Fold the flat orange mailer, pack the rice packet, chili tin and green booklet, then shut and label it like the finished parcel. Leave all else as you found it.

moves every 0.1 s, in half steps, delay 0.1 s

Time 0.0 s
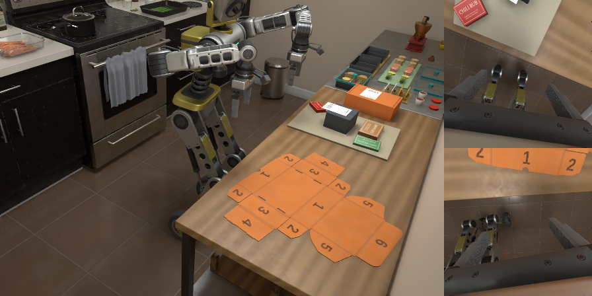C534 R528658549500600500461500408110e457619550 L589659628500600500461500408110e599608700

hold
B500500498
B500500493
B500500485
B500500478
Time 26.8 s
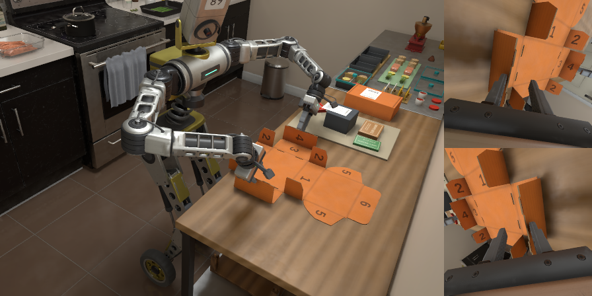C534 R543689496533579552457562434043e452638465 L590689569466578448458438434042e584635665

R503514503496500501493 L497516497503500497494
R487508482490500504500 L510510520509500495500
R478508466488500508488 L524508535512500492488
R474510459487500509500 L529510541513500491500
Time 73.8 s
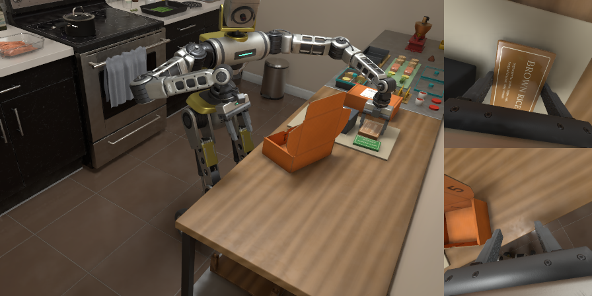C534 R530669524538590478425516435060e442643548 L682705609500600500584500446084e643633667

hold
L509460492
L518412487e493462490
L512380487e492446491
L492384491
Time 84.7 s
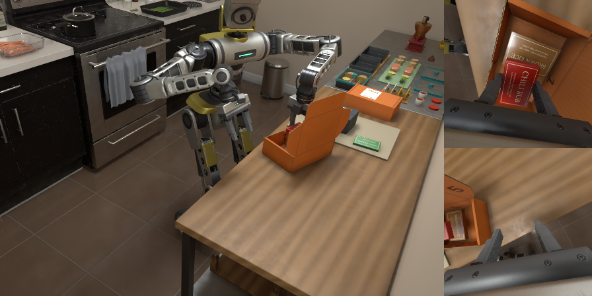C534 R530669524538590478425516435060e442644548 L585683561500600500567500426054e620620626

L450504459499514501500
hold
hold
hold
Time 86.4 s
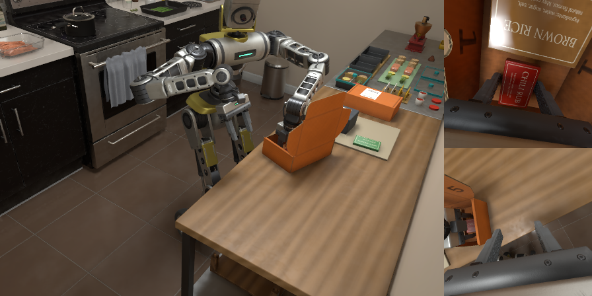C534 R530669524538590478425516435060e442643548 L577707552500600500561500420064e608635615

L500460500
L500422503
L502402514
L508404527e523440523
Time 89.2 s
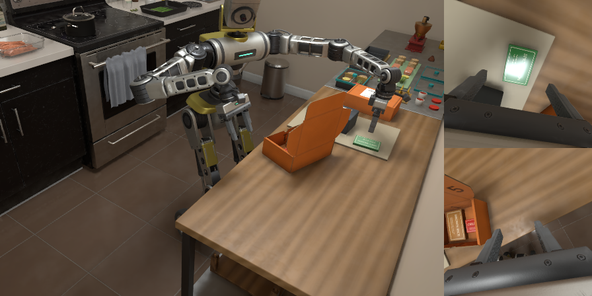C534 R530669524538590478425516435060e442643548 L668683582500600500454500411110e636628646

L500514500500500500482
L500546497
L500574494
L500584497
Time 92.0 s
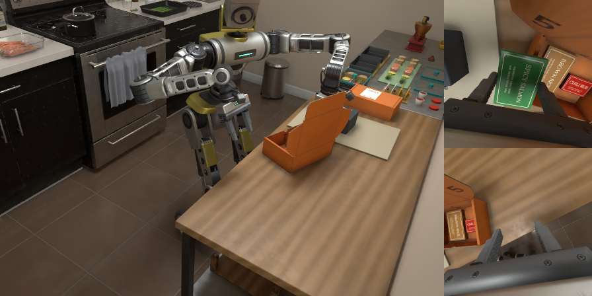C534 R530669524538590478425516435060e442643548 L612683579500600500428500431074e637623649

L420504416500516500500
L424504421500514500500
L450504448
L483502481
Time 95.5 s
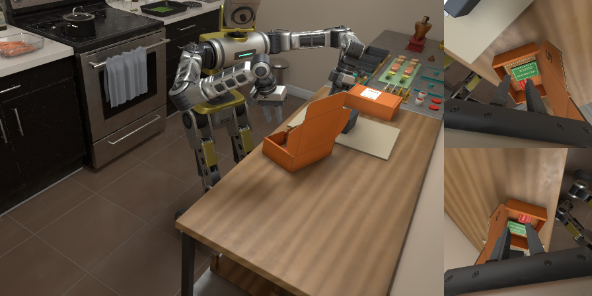C534 R557654528534593514416523550028e479641537 L619660579476596482517486402028e639618660

R537488467535548512500e551462500 L559464466510438529500
R538488461524534508500 L553476442507458520500
R533492462512518505500 L543486434504478510500
R521496476504508502500 L524492457
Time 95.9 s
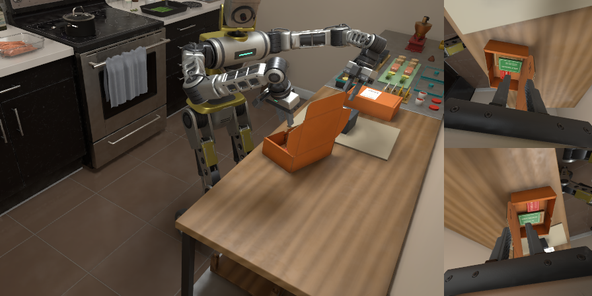C534 R566651521533591525437501578028e491633538 L632652574466591476557499418028e638617657

L508498485500498500500
hold
hold
hold
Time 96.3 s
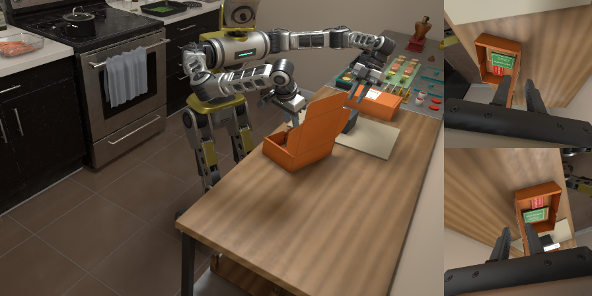C534 R569651518533591526440499580028e495632539 L635651568465590475561501421028e636617650

hold
R512534511 L486534491
R524566518 L476566482
R526572517 L474570480
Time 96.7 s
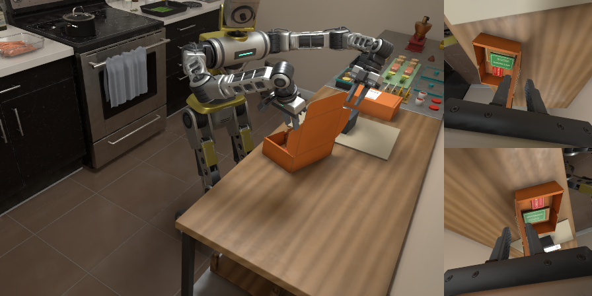C534 R570656520533591526440499580028e495633539 L633656567466591475560501420028e636618650

R519552515500500500472 L480552486500500500472
R509526510 L489528494
R503508503
R503506500
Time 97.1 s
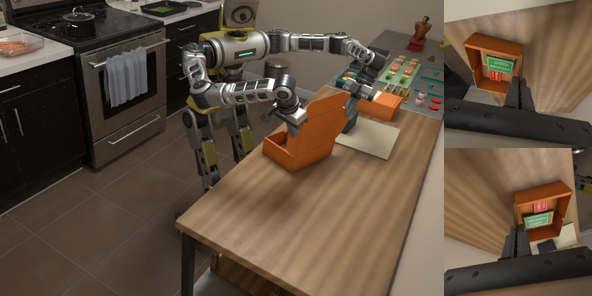C534 R573664522533591526440500580002e495639539 L629665565466591475560501420002e637623649

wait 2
R501506501500504500500 L499502499500496500500
R500506506500522500500 L496502504500478500500
R497506511500542500500 L491502508500456500500
R496506514500554500500 L488502508500446500500
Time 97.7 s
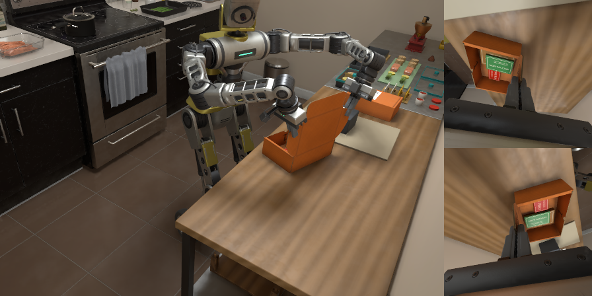C534 R573664522535591524445499584002e493640538 L629665565468591473566501424002e637622651

R498506515500556500500 L487502506500446500500e508480539
R499506517501556501500 L487502506500446500500e503474530
R502506517501556501500 L486502505501444501500
R503506516501556501500 L484502503501444501500
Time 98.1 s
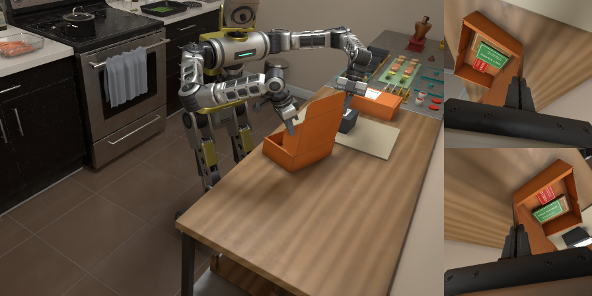C534 R572664526542591508482500598002e485642538 L627665567481591462590500456002e639619660

R503506516501556501500 L484502501503444500500
R506506516501556501500 L484502501503446500500
R506506516501554501500 L485502498503446500500
R508506515501554501500 L485502498503446500500
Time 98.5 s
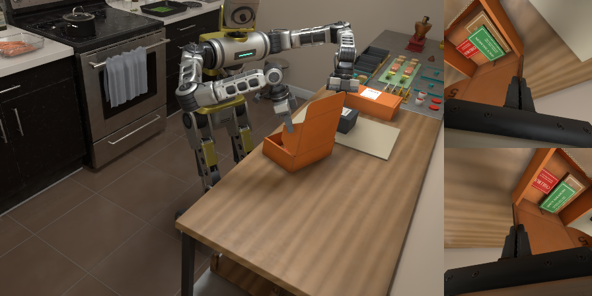C534 R572664529541591490523500597002e483642537 L623665568498591458600500496002e638613662

R511506515501556501500 L485502495503446500500
R512506513501556501500 L486502494503444500500
R512506513501554501500 L486502494501444501500e474468462
R512506511501554501500 L486502491501446501500
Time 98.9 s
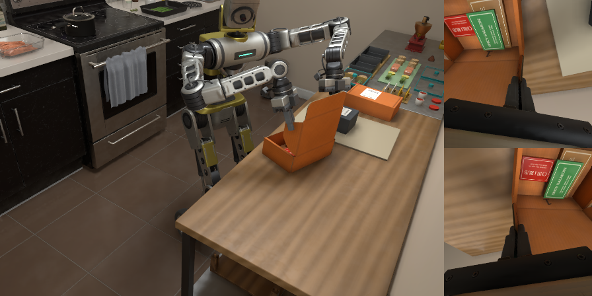C534 R573664532535591477556500583002e488640538 L620665567513591460595500531002e635608657

R511508512499552499500 L486504494499450499500
R499514517484534488500 L484510506485468489500
R486522526469512477500 L480518523470488479500
R477528531463500474500 L477524531465498473500
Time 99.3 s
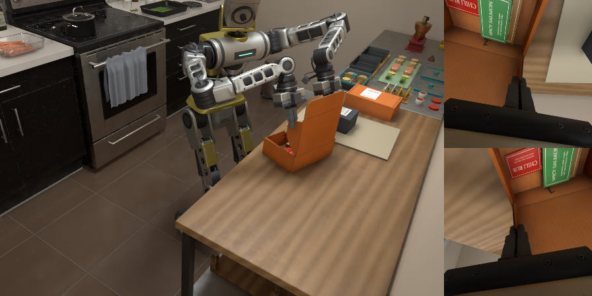C534 R575665535527588460584500555002e495640539 L617665567531588463576500565002e630602651

R476530530463500474500 L479528530465500473500
R479534527462500472500 L482532527463500471500
R482536524463500474500 L482532524466500474500e498524467
R486528518474500480500e487520504 L486526518474498480500e495522464
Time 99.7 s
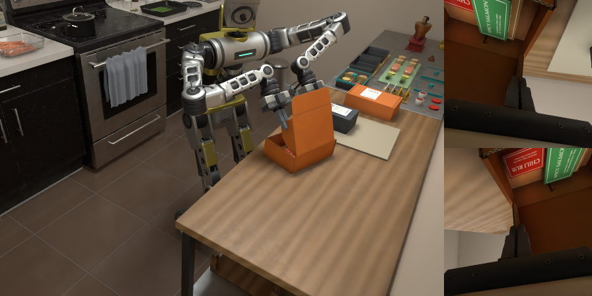C534 R570670542544564437583497555002e486647538 L612670573549564441576503565002e631604652

R491520514484500488500e499492499 L491518511484500488500e493520471
R494518511486500491500e513448494 L493514507486500491500
R498518515488500489500e533404492 L493514507486500491500
R496518514489500491500e555370502 L493514507489500491500
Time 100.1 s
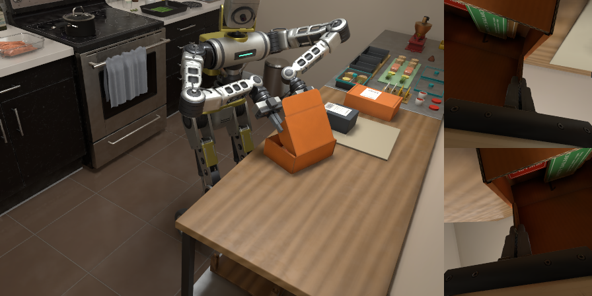C534 R568674544551548428583496556002e485645538 L610674576555548432576504565002e630609645

R494512505493500495500e545394508 L493510504492502494500
R494506500497498500500e517450507
Re503488503
L499500499
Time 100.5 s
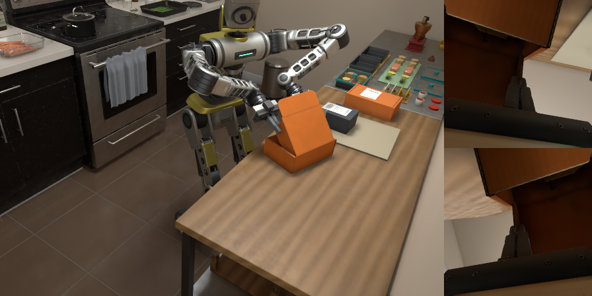C534 R567677546553539425583495556002e493626539 L609677578558538428576505564002e629612641

R500500500500500500500
hold
L499500499501500501500
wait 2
R500500500500500500512
hold
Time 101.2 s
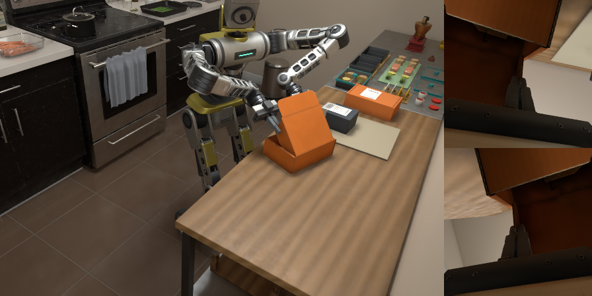C534 R567676546554539425582496557002e493626539 L609677577558539428576505564002e629612641

hold
hold
R496494504508500506500
R486482518522498515500
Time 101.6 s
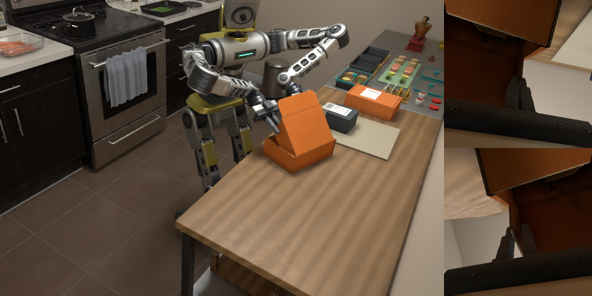C534 R567677546553540425582496557014e493626539 L609677577558539428576505564002e629612641

R477472526530496524503
R470466527532496527500 L500502500
R469468520545494511500
R470478505565494482500e357510508
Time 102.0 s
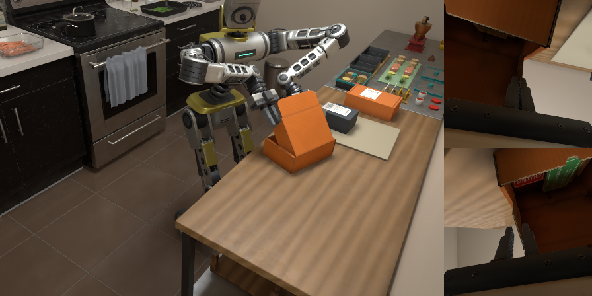C534 R562670551547563438581496558017e485618539 L609677577558539428576505564002e629612641

R471486494580496463503e326540522
R474486491586498458500e338554538
R479482492586498461500e376552544
R486478491586496464500e411554539
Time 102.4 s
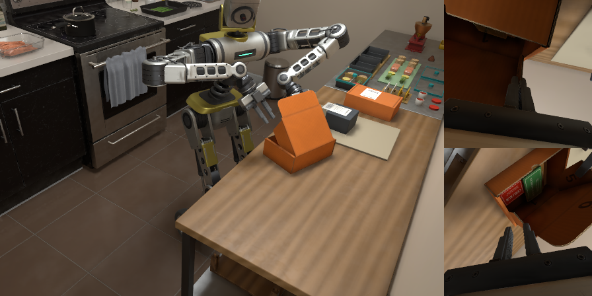C534 R556667550565573481573446543020e453624543 L609677577558539428576505564002e629612641

R493474490587496468503e449560524
R500474492585494472500e480560510 Le501502501
R506472495586492474500e499548501
R511472498589490474500e517542492
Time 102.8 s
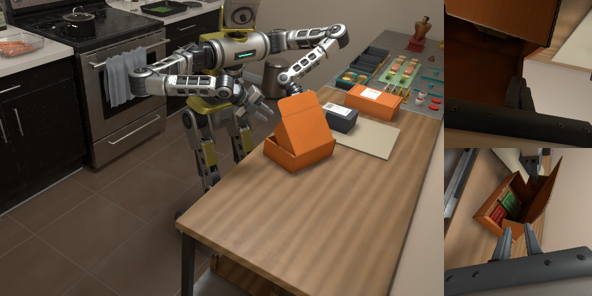C534 R555661548580554526556417500023e440637549 L609677577558539428577505564002e629612641

R518476502589486474500
R523484511589482477500
R525490516579484480500
R526494517549490489500
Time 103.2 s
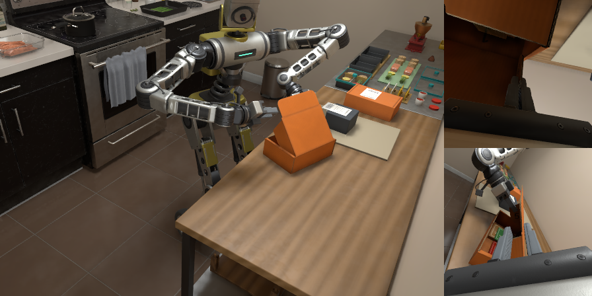C534 R558657549581512557545425451023e446647546 L609677577558539428576504564002e629612641

R526496520520496495500
R523498520
R519502515
R514502509
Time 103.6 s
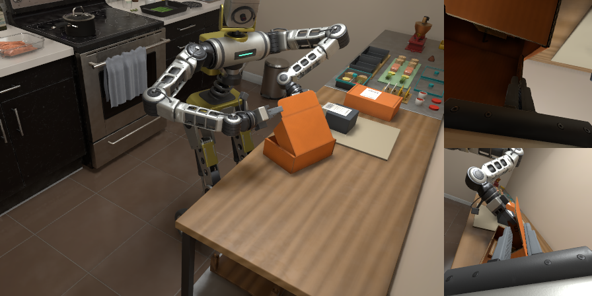C534 R563656553580500560544432441023e452652545 L609677577558539428576504564002e629612641

R508500506500500500477
hold
hold
hold
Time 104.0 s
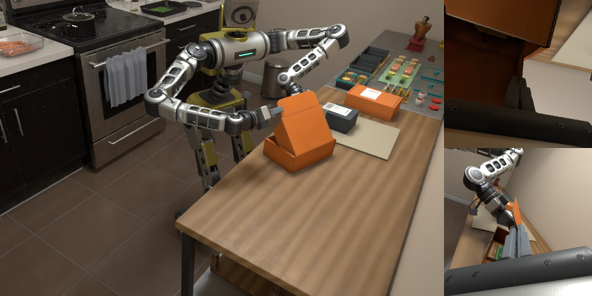C534 R565656554580500560544432441002e453653545 L609677577558539428577505564002e629612641

hold
hold
L501500499501500501512
hold
hold
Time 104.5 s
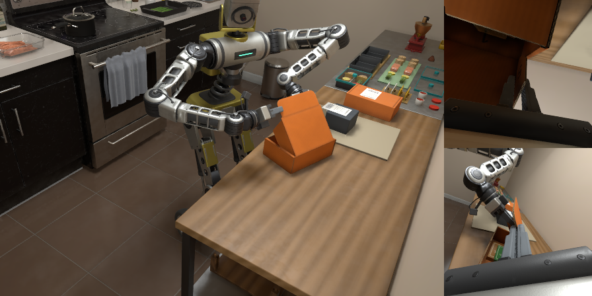C534 R565656554580500560544432441002e453653545 L609677577558539428577505564014e629612641

hold
L496496504505500503500
L488484516519502512500
L482470527529504520503
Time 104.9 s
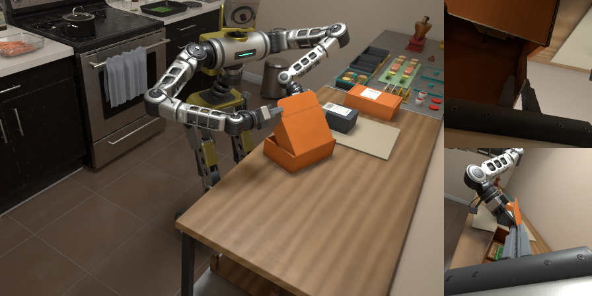C534 R565656554580500560544432442002e453653545 L608676578557543430576504564014e630612642

L481464536534504523500e509442570
L495466539530504521500e508452578
L524470545516504512500e519478593
L550474547514508501500e525494606
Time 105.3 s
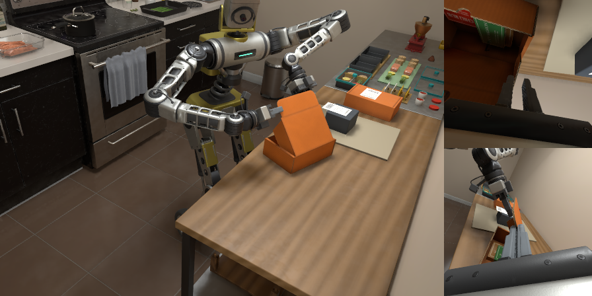C534 R565656554580500560544432442002e453653545 L606669586546565440578502562017e631601656

L558470544530522492500e515490613
R500504503493500495500 L551458533545536487500
R495510507474500480500 L531440510550544487500
R494518511458500468500 L505438485550550490516
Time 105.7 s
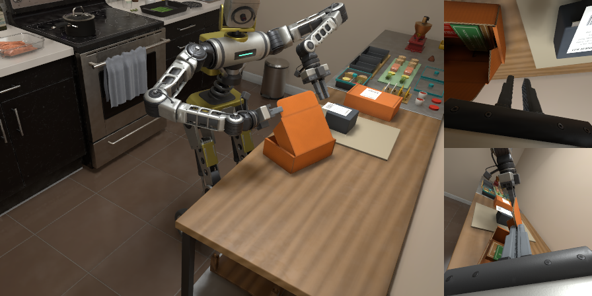C534 R565657554580500560542428445002e453653545 L617661594540576448588485545017e634599678

R494520511451500463500 L475450463549552491500
R494522508448500463500 L454472452547554493533
R494522508447500462500 L441494449544556495500
R495522507450500462500 L438506448541558501516
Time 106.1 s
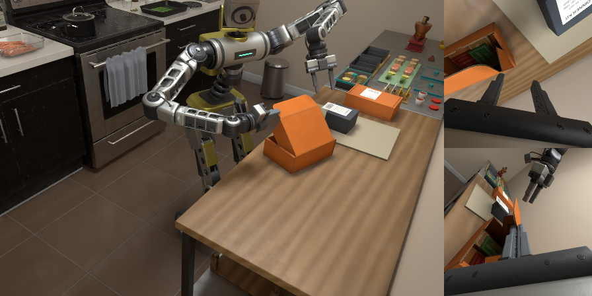C534 R563661556580500560519405475002e451657547 L611651586527590465596471501050e629591671

R497522503450500462500 L438510448538558504500
R499522501450500462500e500516506 L438510451537560505516
R499522501448500463500 L438510451535560509500
R500522500448500463500 L440516451532560512500e464528412
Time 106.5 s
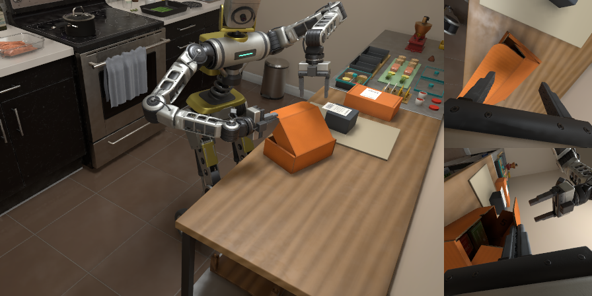C534 R562665557580500561495400506002e451661548 L599653576514597481589479459082e623592651

R501522499450500462500 L449534458529562514500e469538418
R503520497450500462500 L461552468523554514500
R503520495450500462500 L481570482512528508500
R503516495458500468500 L495572494
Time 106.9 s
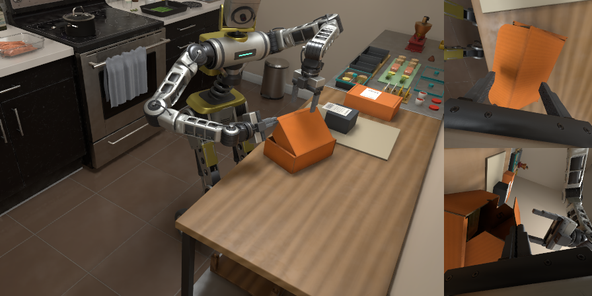C534 R563670557579500561465417545002e452666550 L587662567499600501561502421082e617600633

R503510497477502483500 L500560500
L501540499499500501488
L500520500
hold
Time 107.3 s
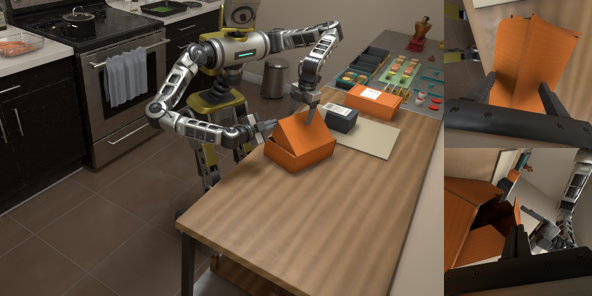C534 R563672556579500561457429556002e453669551 L587673566498600501560502420070e618607630

hold
R500500500499500499512
hold
hold
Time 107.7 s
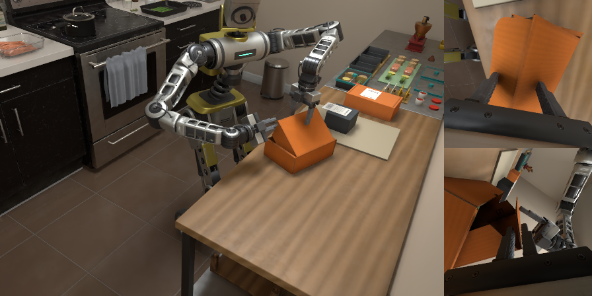C534 R563672556579500561457429556014e453669551 L587673567498600501560502420070e619607630

hold
R495500494 L503502497499500499500
R480500483
R462500472500500500504
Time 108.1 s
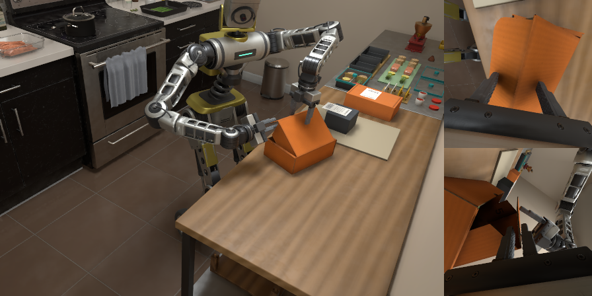C534 R562672556579500561457430556014e453669551 L587673567498600501560502420070e619607630

R451500463
R460500452501500513500
R495498435498500540500
R527498422495502563500
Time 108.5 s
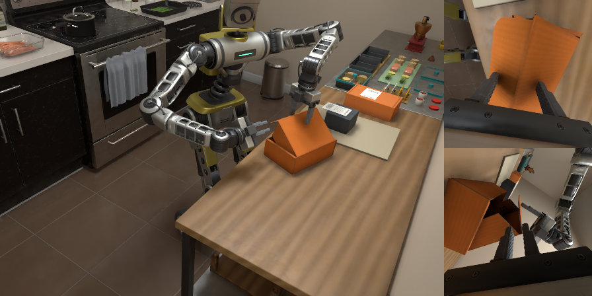C534 R554672548580502561459428556018e448665552 L587673567499600501560502420070e619607630

R544500420494506575500
R552506426493512576500
R566514441490516573500
R576522456489520572516
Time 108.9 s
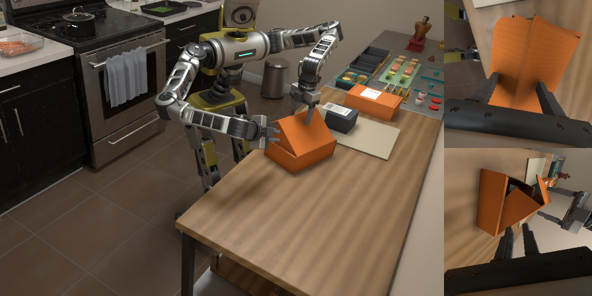C534 R562672532570544557501420560018e464654541 L587673567499600501560502420070e619607630

R584528468488522570500
R585532478485526570519
R584534486482528567500
R581536497480528558520
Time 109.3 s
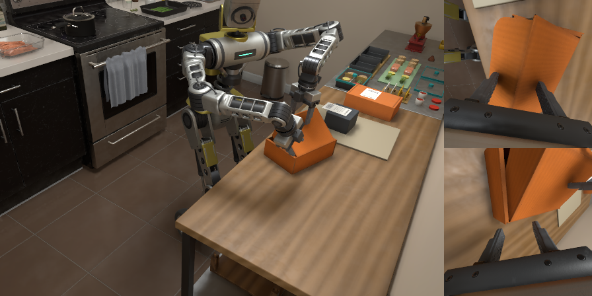C534 R581678524541583539554444562053e492641538 L587673567499600501560502420070e619607630

R575542518480524550500
R569550538485518537507
R562552552492510518500
R551552554
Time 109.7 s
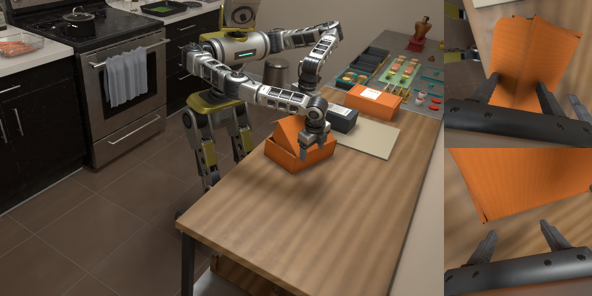C534 R596687529516596523578473557079e522635550 L587673567498600501560502420070e618607630

R533546551
R516536545
R506520524
hold
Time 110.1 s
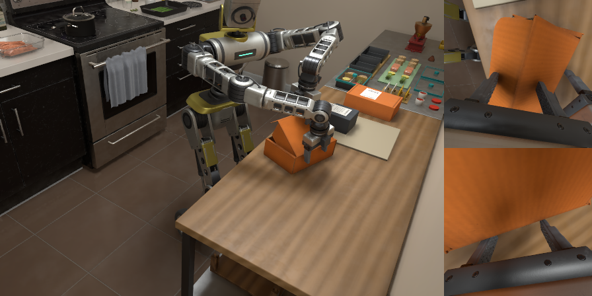C534 R602695538516596522578474557079e526639553 L587673567499600502560502420071e619607630

R500502506501500501500
hold
R498500504
L503504497497500497493
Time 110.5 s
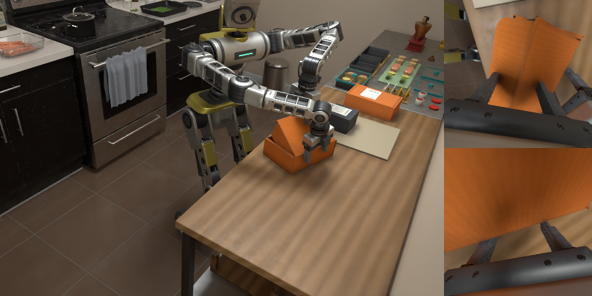C534 R602696539516596521578475557079e526640553 L587673567498600502560502420071e619607630

L502508496493504495500
L502512496489506491490
L503516495482504486500
L505514493477500483490
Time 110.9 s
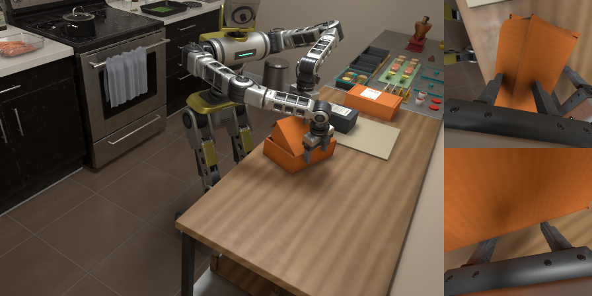C534 R602696539516596521578475557079e526640553 L587674567503600496558495419056e619606631

L508512491474500483492
L506514492474500483500e495476512
L503518497477500483500
L499522501480500486500
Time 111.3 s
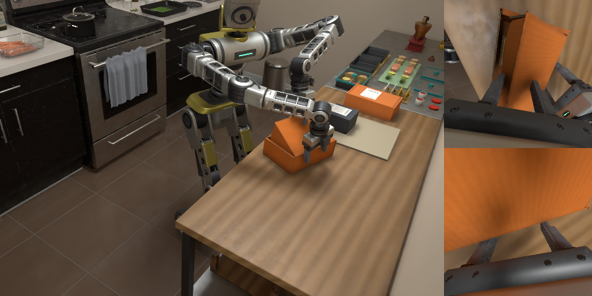C534 R602696539516596521578475557079e526640553 L588677566515597479556474421048e619602634

L497524503480500486500
L498524504480500486500
L498526504481500485500
L497524505485500489517
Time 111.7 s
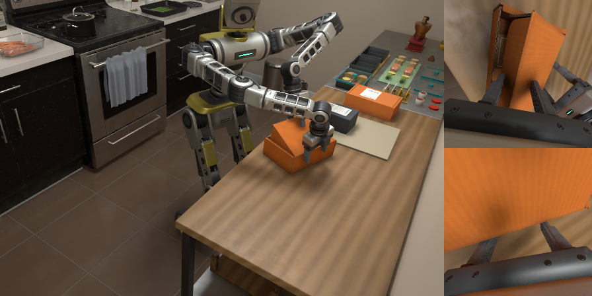C534 R602696539516596521578475557079e526640553 L587681567523591467553460426048e617599634

L494516508499500499500
L489512515512500508523
L486512520516500512500
L485516522516500512500
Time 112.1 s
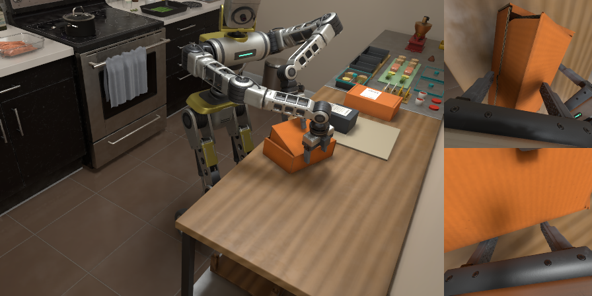C534 R602696539515596522578475557079e526640553 L585685569524591467553459426086e616600633

L488520516514500509500
L494524511512500508500
L497526508511500506500
L498524504508500506500
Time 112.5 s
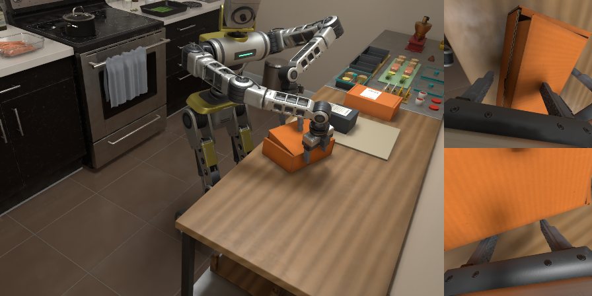C534 R602696539515596522578474557079e526640553 L583688572518595474555468423086e618603632

L500520503
L500516503
L501514501
L501512501
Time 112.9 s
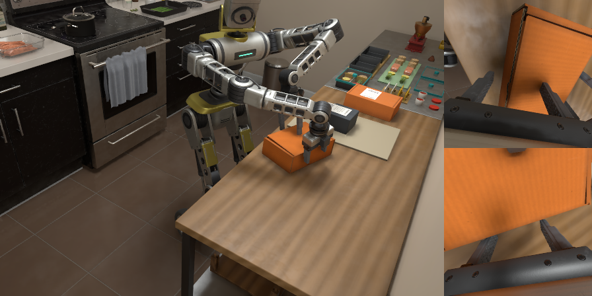C534 R602696539515596522578474557079e526640553 L583692572516596477556472422086e618605631

hold
L501506501
hold
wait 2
R495484486 L504458502
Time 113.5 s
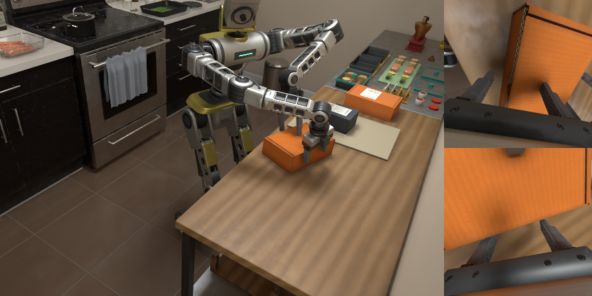C534 R602696539515596522578474557079e526640553 L583692572516596476556472422086e618606631

R490468471501500499500 L510414505503498500497e501454534
R482462465505500490500 L530400513500496497500
R476466468510500481489 L554414521497492494494
R469468469514502477500 L579436528495488494500
